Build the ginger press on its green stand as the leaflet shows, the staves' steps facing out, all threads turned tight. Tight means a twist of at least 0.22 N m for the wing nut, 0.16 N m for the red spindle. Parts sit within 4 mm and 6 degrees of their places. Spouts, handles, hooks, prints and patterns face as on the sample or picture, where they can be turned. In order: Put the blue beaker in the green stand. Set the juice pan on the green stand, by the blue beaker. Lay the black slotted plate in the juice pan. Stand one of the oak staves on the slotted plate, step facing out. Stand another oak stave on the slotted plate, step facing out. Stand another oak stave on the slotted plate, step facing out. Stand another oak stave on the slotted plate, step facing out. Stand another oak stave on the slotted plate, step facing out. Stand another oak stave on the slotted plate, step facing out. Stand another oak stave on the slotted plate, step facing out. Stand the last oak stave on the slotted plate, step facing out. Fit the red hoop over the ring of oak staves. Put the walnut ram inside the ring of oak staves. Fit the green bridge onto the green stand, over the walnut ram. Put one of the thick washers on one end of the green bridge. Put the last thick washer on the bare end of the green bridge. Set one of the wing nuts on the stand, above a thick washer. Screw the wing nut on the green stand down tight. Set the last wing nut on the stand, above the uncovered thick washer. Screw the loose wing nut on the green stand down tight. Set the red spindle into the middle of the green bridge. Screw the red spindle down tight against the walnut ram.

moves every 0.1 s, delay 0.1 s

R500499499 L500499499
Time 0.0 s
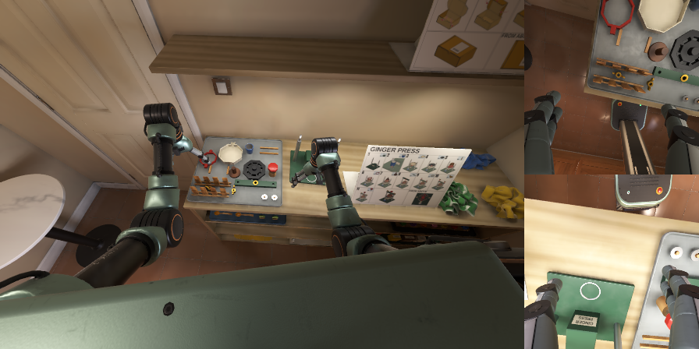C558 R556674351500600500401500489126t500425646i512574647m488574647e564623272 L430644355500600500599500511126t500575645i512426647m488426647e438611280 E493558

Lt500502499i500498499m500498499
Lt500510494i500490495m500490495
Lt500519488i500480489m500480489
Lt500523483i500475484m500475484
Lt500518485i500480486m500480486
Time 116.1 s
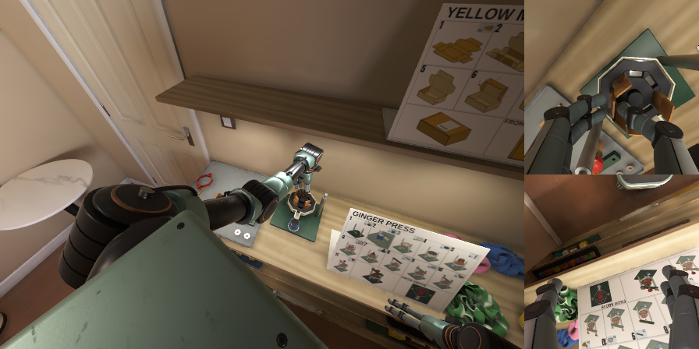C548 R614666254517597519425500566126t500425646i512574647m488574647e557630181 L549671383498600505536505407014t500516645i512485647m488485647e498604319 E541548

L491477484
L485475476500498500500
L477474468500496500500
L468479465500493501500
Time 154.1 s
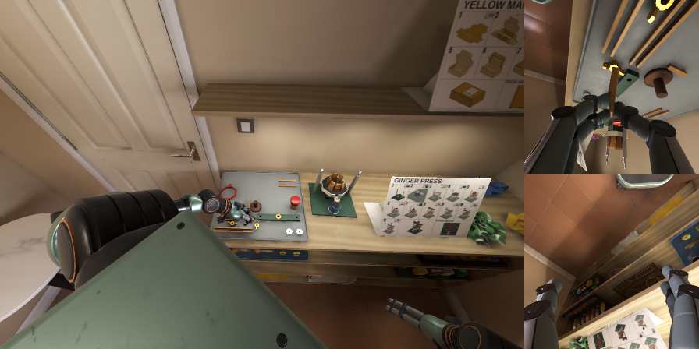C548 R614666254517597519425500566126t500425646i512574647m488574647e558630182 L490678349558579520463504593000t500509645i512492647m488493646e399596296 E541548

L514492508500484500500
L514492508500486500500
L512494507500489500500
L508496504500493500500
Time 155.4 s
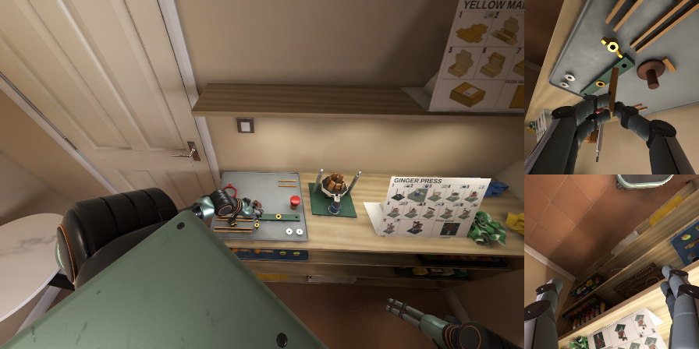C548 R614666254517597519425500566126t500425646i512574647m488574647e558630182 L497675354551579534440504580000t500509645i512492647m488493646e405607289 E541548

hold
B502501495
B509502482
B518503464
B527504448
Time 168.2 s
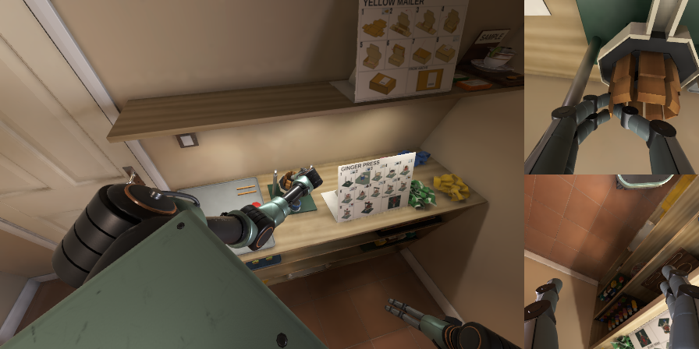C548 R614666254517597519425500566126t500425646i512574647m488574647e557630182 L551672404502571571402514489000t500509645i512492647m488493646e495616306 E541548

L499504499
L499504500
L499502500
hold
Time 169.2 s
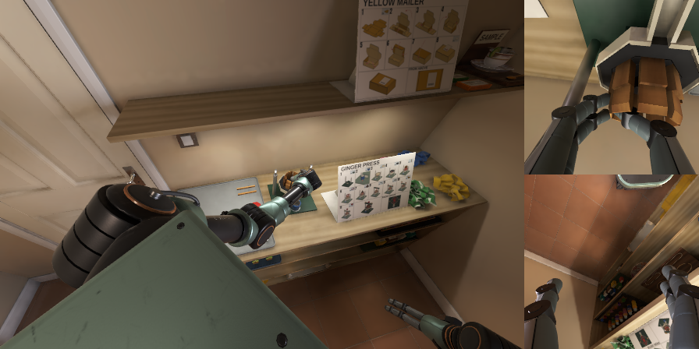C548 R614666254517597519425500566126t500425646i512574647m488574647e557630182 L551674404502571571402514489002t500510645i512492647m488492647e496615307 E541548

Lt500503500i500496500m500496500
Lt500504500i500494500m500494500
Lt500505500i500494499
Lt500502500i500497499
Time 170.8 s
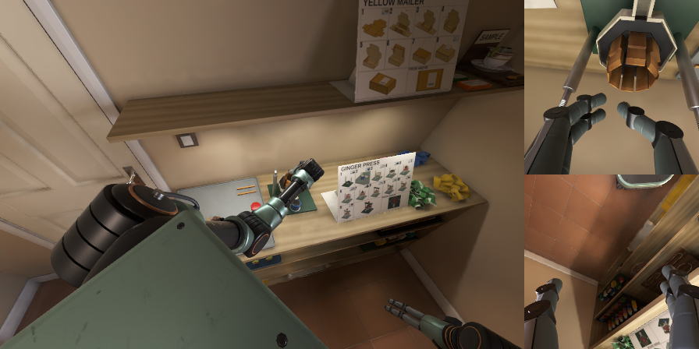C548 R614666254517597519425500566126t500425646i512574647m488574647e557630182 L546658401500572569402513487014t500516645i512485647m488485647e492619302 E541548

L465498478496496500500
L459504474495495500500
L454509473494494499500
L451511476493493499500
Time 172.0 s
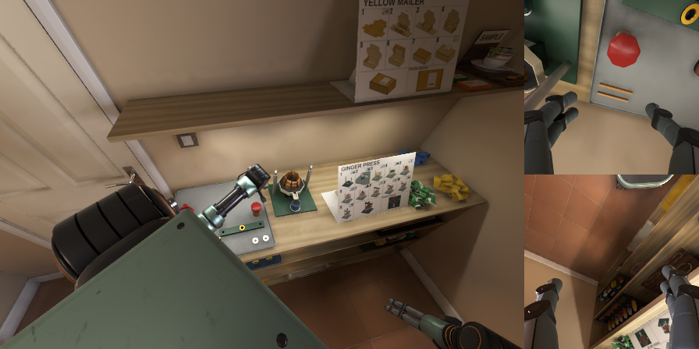C548 R614666254517597519425500566126t500425646i512574647m488574647e558630182 L489670378489591541411509455094t500556646i512445647m488445647e443626297 E541548

L446514492490489496500t500502500i500498500
L446514492490489495500
L446514492490490495500
L447513493490490494500
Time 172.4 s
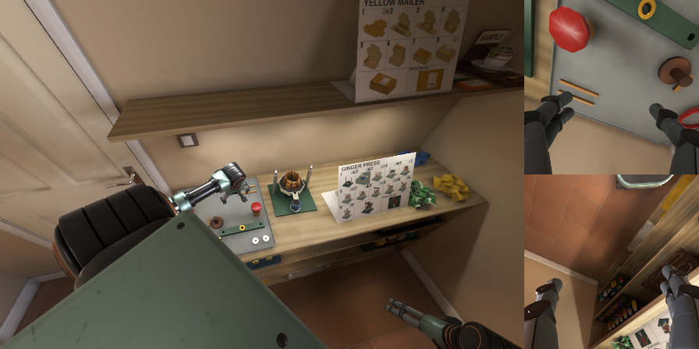C548 R614666254517597519425500566126t500425646i512574647m488574647e558630182 L467677375490596526419507441101t500559645i512442647m488442646e419612304 E541548

L446513492491490494500
L445513492491490494500
L446512492492491494500
L446511492492491494500
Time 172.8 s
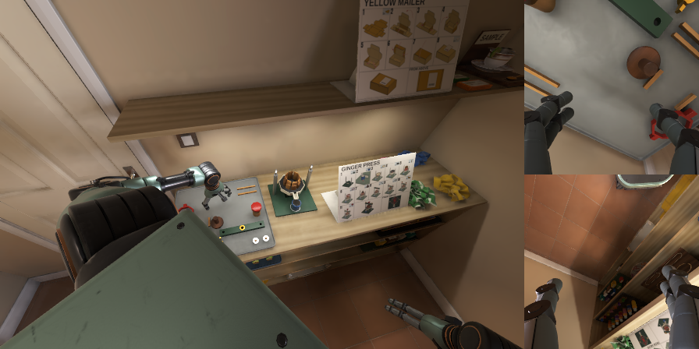C548 R614666254517597519425500566126t500425646i512574647m488574647e558630182 L445683372495599512429505430101t500559645i512442647m488442646e403592310 E541548

L446511492493492494500
L446511492493492494500
L445510492494492494500
L447510493495492495500
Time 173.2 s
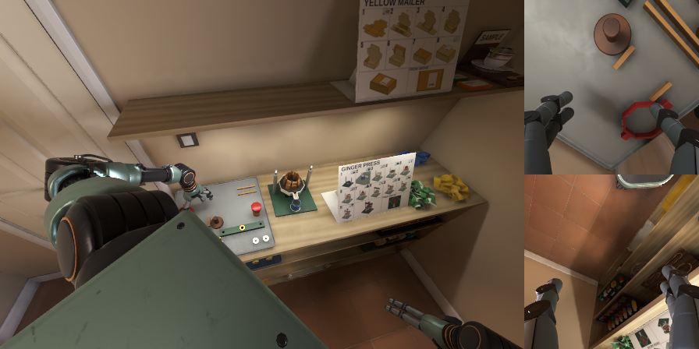C548 R614666254517597519425500566126t500425646i512574647m488574647e558630182 L423688369502600502438503422101t500559645i512442647m488442646e397576315 E541548

L449511493496493495500
L459512493496494496500
L470511495497496497500
L483511496498498498500
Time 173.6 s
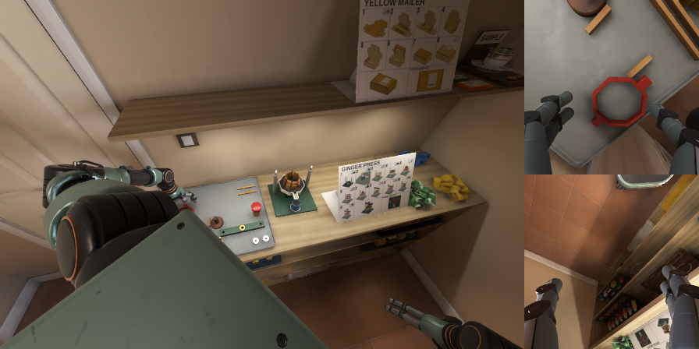C548 R614666254517597519425500566126t500425646i512574647m488574647e558630182 L404693367509600497446502416101t500559645i512442647m488442646e397578312 E541548

L494508497
L499504498
hold
hold
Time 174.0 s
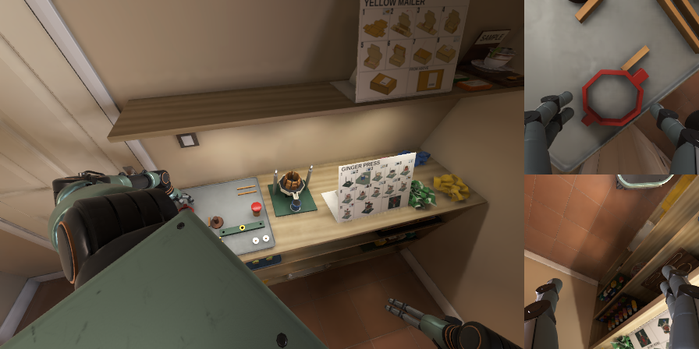C548 R614666254517597519425500566126t500425646i512574647m488574647e558630182 L401696367511599496447502415101t500559645i512442647m488442646e399585310 E541548

hold
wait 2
L501499498
hold
hold
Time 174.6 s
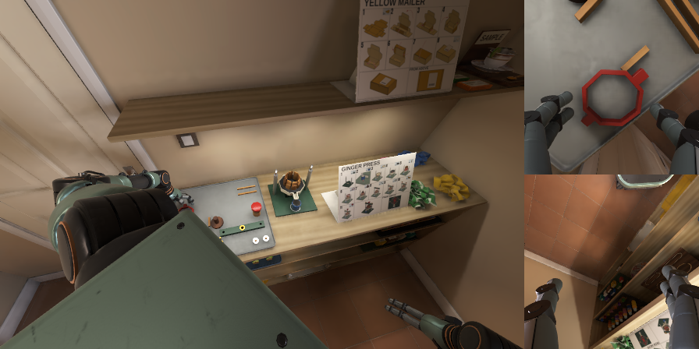C548 R614666254517597519425500566126t500425646i512574647m488574647e558630182 L401696366510599496447502415101t500559645i512442647m488442646e399585310 E541548

L501498499
hold
L500500499
L500506499
L500512498500500501500t500494500i500504500m500505500
L500515498t500493500i500505500m500506500
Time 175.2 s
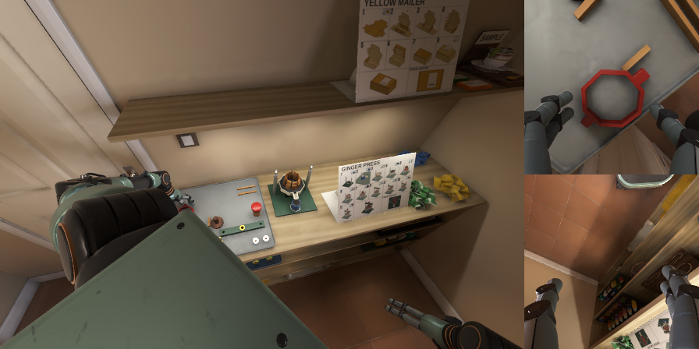C548 R614666254517597519425500566126t500425646i512574647m488574647e558630182 L401698367510599496447502415101t500559645i512442647m488442646e399586309 E541548

L500514498i500505500
L501509499t500498500i500505500m500506500
Lt500504500i500501500m500501500
L500499498500500500500t500498501i500504501m500505501
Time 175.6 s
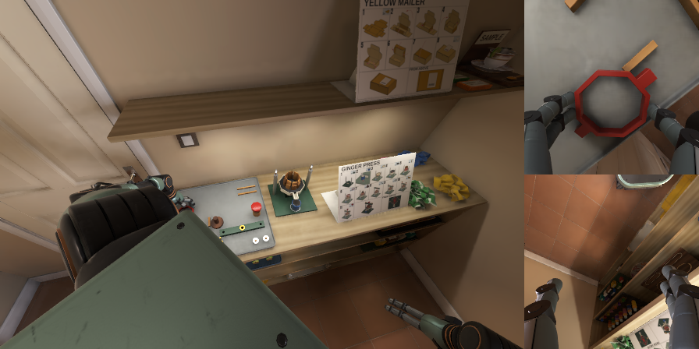C548 R614666254517597519425500566126t500425646i512574647m488574647e558630182 L401703366510599495447501415092t500555645i512446646m488447646e403594308 E541548

Lt500490501i500506501m500507501
Lt500486501i500511501m500512501
L500499499
Lt500486500i500512500m500513500
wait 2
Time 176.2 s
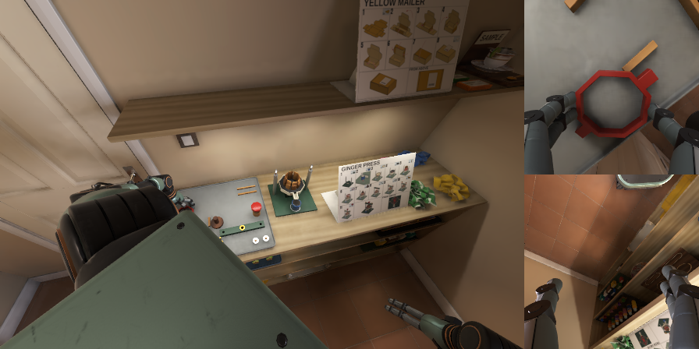C548 R614666254517597519425500566126t500425646i512574647m488574647e558630182 L401703366510599495447501415089t500555646i512449647m488449647e403594309 E541548

hold
L500493499
L500486499
L504481500
L510478502
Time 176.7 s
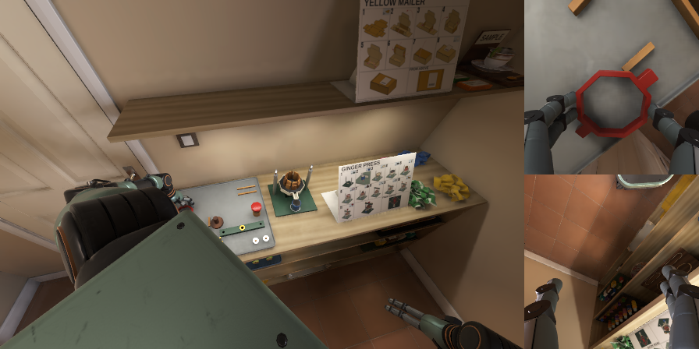C548 R614666254517597519425500566126t500425646i512574647m488574647e558630182 L401700366510599495447501415089t500555646i512449647m488449647e402591309 E541548

L520476506500501500500
L530476509500503500500
L541478511501504501500
L546481511501504501500
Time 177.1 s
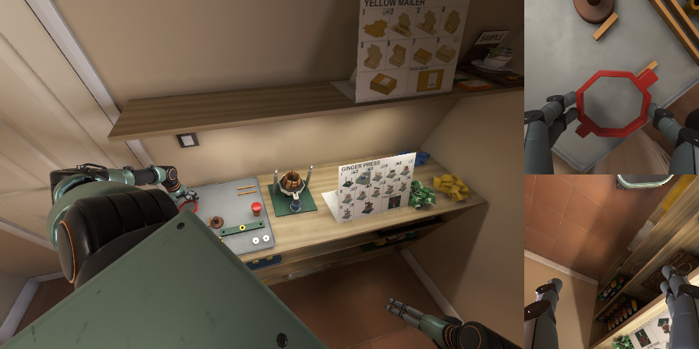C548 R614666254517597519425500566126t500425646i512574647m488574647e558630182 L410691370509599495444501417089t500555646i512449647m488449647e398581312 E541548

L550483512501504501500
L551486511501505500500
L551488510501505500500
L552488510501505501500
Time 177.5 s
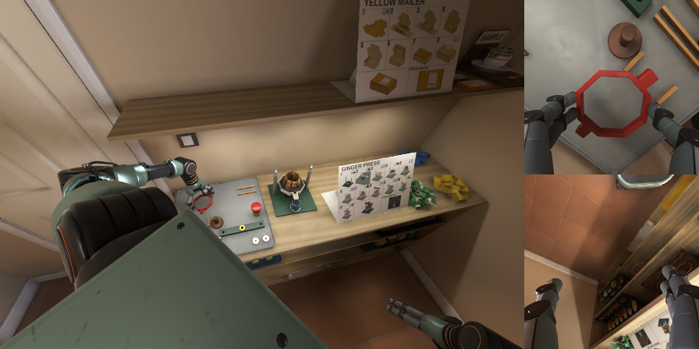C548 R614666254517597519425500566126t500425646i512574647m488574647e558630182 L431685375507600496439501421089t500555646i512449647m488449647e400582315 E541548

L553488510501505501500
L553487510501505501500
L552486510501505501500
L550486509502505501500
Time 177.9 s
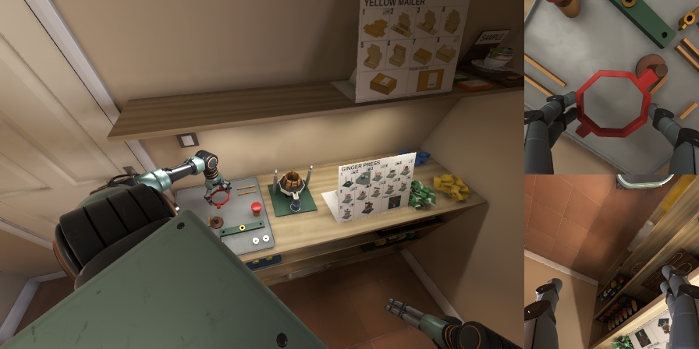C548 R614666254517597519425500566126t500425646i512574647m488574647e558630182 L452681379505600497434501425089t500555646i512449647m488449647e410596315 E541548

L545486507502505501500
L537487505501504500500
L526491503500503500500
L518494502
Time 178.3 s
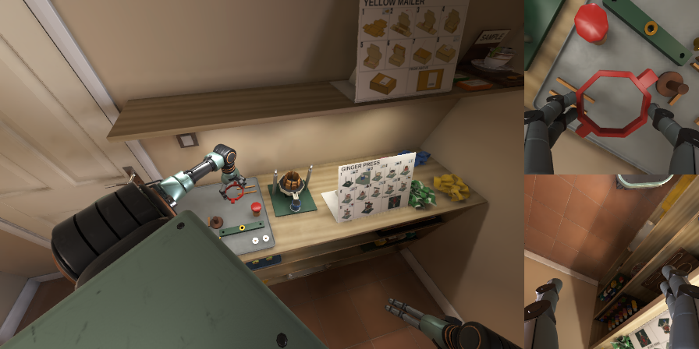C548 R614666254517597519425500566126t500425646i512574647m488574647e558630182 L469676383504600498429502429089t500555646i512449647m488449647e423606317 E541548

L509496501
L502497499501500500500
hold
hold
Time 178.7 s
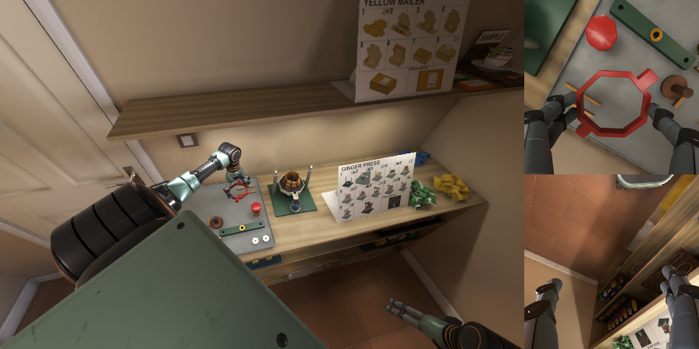C548 R614666254517597519425500566126t500425646i512574647m488574647e558630181 L472675383504600498428502430089t500555646i512449647m488449647e428609317 E541548

hold
L500499499
B502498502
B506492506
B513483512
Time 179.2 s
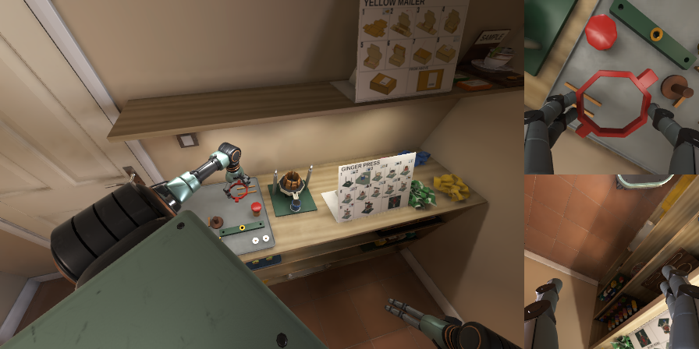C548 R614666254517597519425500566126t500425646i512574647m488574647e558630182 L473675384504600498429502430089t500555646i512449647m488449647e428609318 E541548

B521474519
B529466526
B534459531
B539453535
